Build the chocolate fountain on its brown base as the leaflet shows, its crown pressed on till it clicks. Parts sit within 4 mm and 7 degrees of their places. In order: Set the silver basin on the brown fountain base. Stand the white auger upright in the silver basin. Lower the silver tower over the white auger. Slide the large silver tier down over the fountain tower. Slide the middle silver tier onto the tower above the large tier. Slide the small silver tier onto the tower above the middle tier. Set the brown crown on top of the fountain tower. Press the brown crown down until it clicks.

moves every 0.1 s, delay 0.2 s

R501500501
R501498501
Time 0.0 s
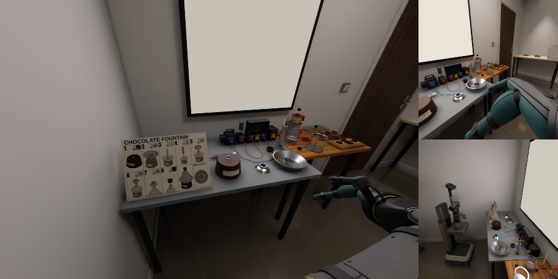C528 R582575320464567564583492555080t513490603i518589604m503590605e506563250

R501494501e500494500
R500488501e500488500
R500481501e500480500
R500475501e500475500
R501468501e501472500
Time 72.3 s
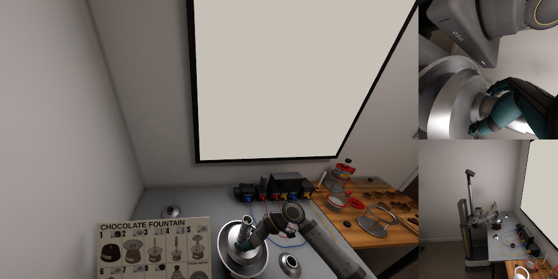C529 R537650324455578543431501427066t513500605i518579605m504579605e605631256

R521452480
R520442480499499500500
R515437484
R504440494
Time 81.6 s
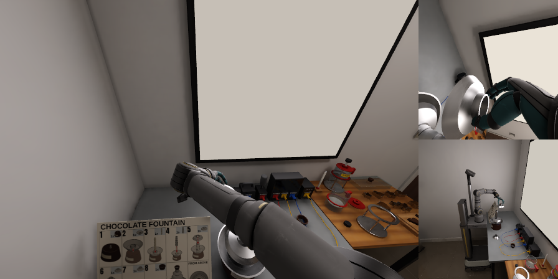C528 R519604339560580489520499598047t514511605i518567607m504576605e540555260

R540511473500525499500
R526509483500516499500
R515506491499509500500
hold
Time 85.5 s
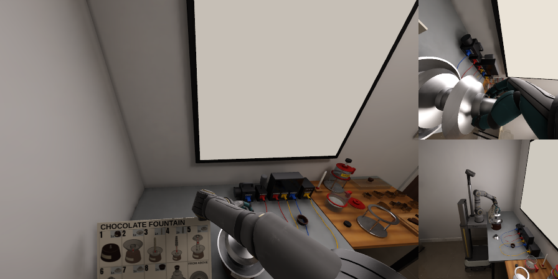C528 R534628327554578469552498585047t514511605i518567607m504576605e539555262

R501507500
R501507500
R501507501
R501507501
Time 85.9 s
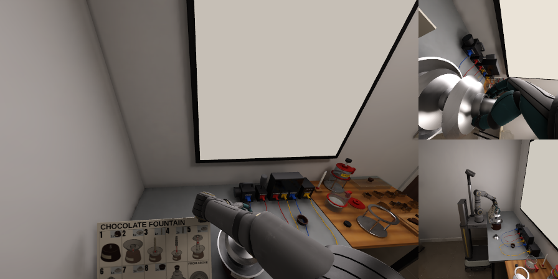C528 R534630327553579469552499585047t514511605i518567607m504576605e538555262

R501507501
R501507500
R500507500
R500507501
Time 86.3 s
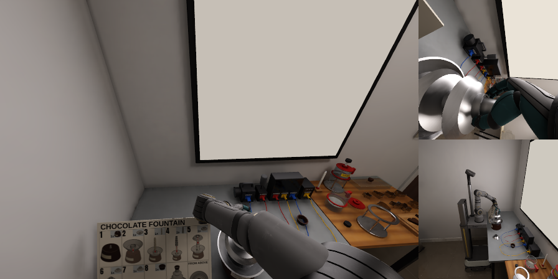C528 R534632328553579469552499585047t514511605i518567607m504576605e537555263

R500507501
R501507501
R501507501
R501507501
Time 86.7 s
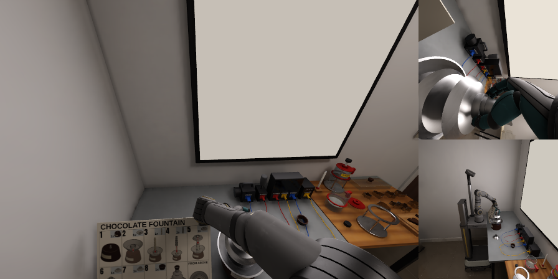C528 R534635328553579469552499585047t514511605i518567607m504576605e537555265

R501507500
R500507500
R500506500
R500504501
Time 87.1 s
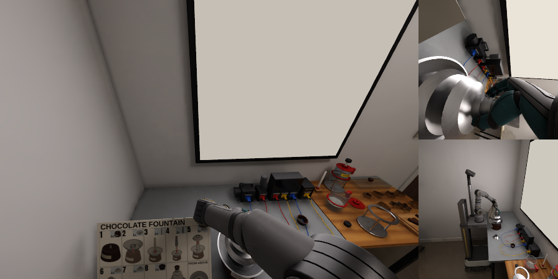C528 R534637328553579469552499585047t514511605i518567607m504576605e536555266

R501502501
hold
R501500501
hold
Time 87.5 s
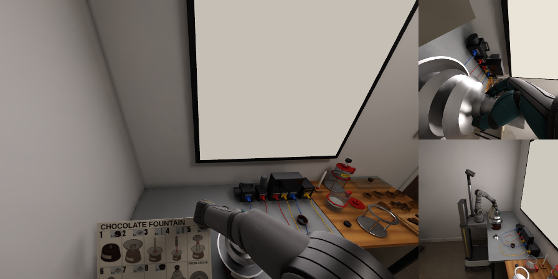C528 R534638328553579469552499585047t513511605i518567607m504576605e535555266

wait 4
Rt501508499i500492499
R501500500t501503500i500497500
Rt500499500i500501500
Rt500499500i500501500m500502500
Rt500498500i500502500m500503500
Rt500498500i500502500m500504500
Rt500495500i500505499m500505500
Rt500494500i500509499m500505500
Ri500508499m500502500
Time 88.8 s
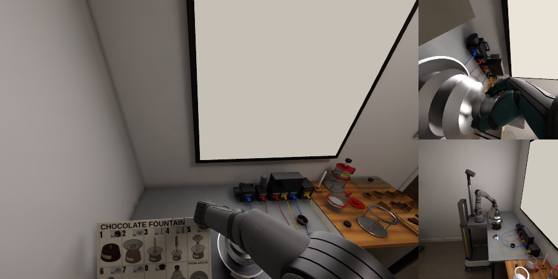C528 R534638327553579469552499585053t513508605i518570607m504579605e535555266

Ri500504499m500499500
Rm500497500
Rm500496500
Rt500499499m500496500
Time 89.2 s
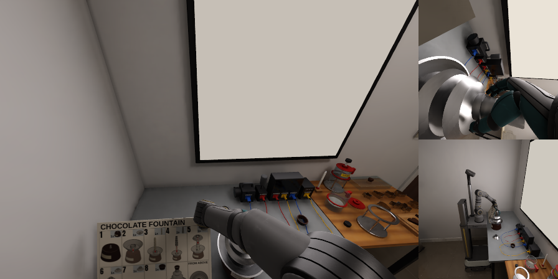C528 R534638327553579469552499585063t513503605i518577605m504581605e535555266

Ri500499500
hold
R500499501
R499498502
R496493503
R492486506
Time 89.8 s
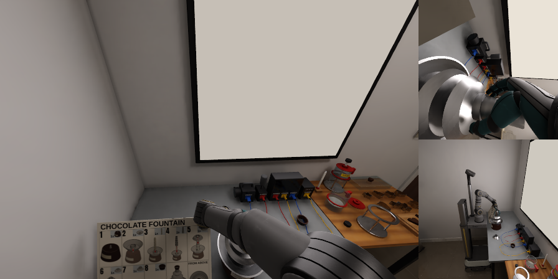C528 R534638328553579469552499585062t513502604i518577605m504577605e535555266

R487475511500501500500
R483462518500503500500
R484453524500506500500
R491450527501510500500
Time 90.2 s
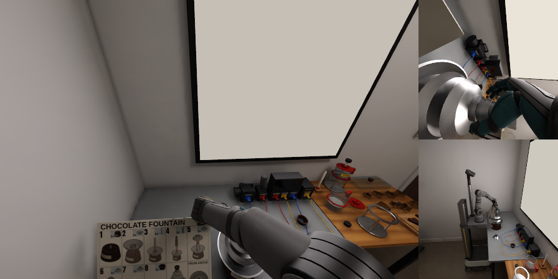C528 R531633330553579469552499585062t513502604i518576605m504577605e535555267

R504453527502515500500
R520461525503519500500
R537473521503524500500
R554486514504528501500
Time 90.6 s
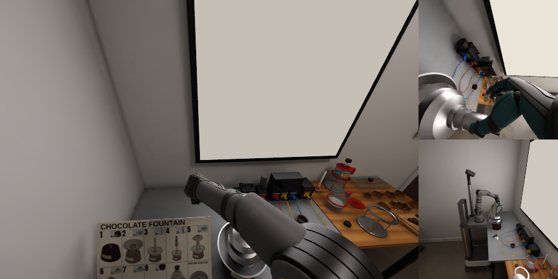C528 R528620337550579465560498580062t513502604i518576605m504577605e533556270

R567499504504531502500
R575510493504533503500
R578521483504533503500
R577530475505532504500
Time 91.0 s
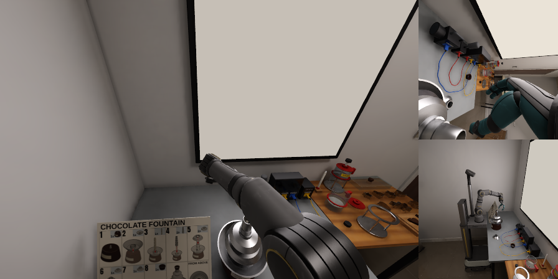C528 R542613341537581455580496559062t513502604i518576605m504577605e533556274

R575537471505530504500
R571543470505528504500
R565550473505526503500
R557558479504523502500
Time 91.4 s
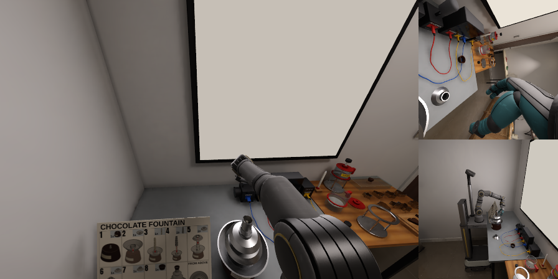C528 R568623334513585449597499523062t513502604i518576605m504577605e538556275

R547567485503519501500
R535574491503515500500
R524578494502510499500
R515577497502506499500
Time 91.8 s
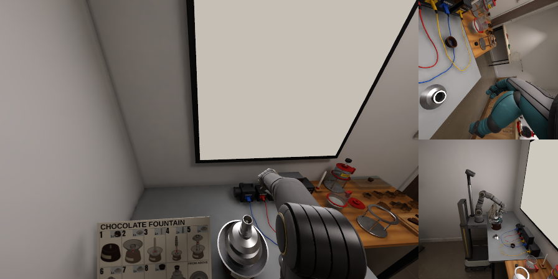C528 R586642327498587451600501498062t513502604i518576605m504577605e540560286

R509569498
R504556499501501500500
R501540500
R500524500
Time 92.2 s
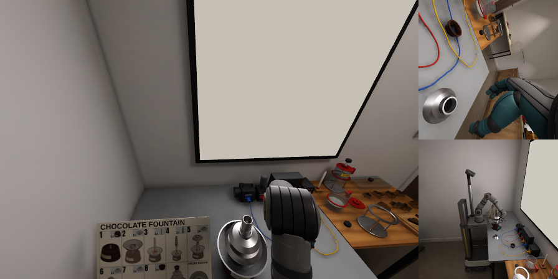C528 R591666326496588453600500491062t513502604i518576605m504577605e540568301

R500513500
hold
hold
hold
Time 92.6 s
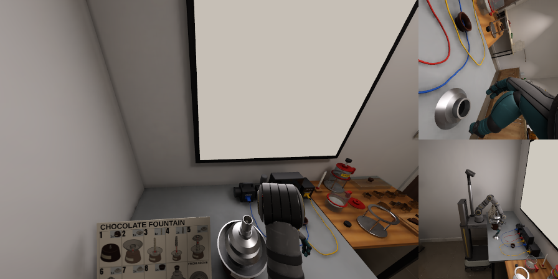C528 R591674326495588453600500490062t513502604i518576605m504577605e540572305

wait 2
R501501500t500504500i500497500m500498500
R501503500m500499500
R500509499500501500500t500512500i500492500m500496499
R500516497t500502500i500499500m499500500
R499524496m500498500
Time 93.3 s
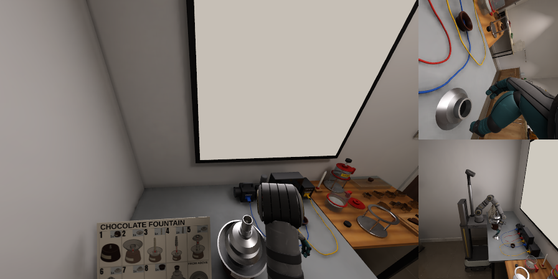C528 R591675326495588453600500491057t513505604i518574605m504576605e540572306

R499528495i500502500
R499528495m500498500
R500523496
R500516497
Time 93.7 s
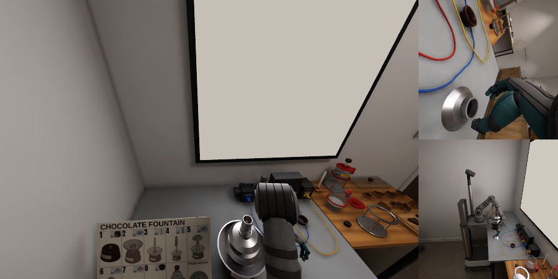C528 R591681325495588453599500490053t513507604i518573605m504574605e540575309

R500509499
hold
hold
hold
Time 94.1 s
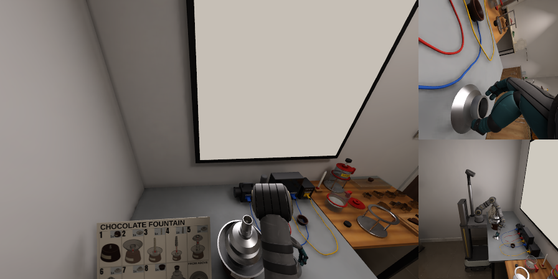C528 R590688323495588453599500490053t513507604i518573605m503573605e540579312

hold
hold
hold
R500500499
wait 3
Rt501507500i500494500
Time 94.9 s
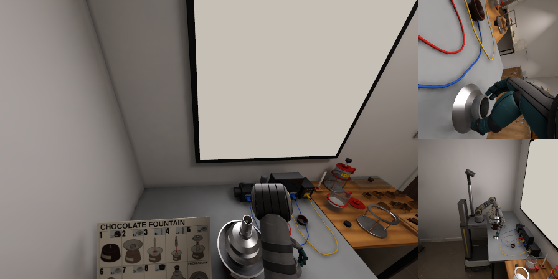C528 R590688323495588453599500490053t513507604i518573605m503573605e540579312

Rt501511500i500492501
Ri500492501
Ri500492500
Rt501506500i500491500
Rt501509500i500490499
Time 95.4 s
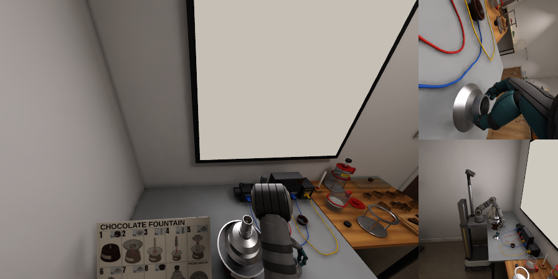C528 R590688323495588453599500490043t514514604i518566606m503573605e540579312

Rt502512499
Rt502516498
Rt502516498
Rt502516498
hold
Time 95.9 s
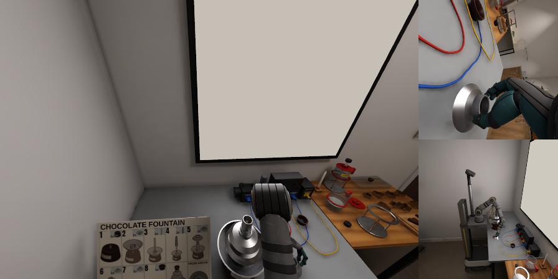C528 R590688323495588453599500490041t514516605i519566606m503573605e540579312

hold
R501498500
R501495500
R500486500
